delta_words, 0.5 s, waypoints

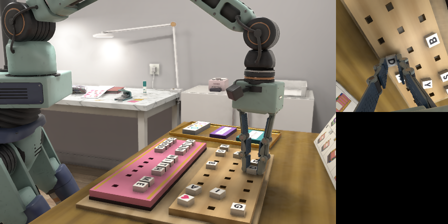R 192 260 715, -1 100 0, -83 -1 56, 22. Base. Camera 307, 0 20 98, 100 0 0

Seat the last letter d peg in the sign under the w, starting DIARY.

R left 6 up 33 away 2 cw 1 close 8
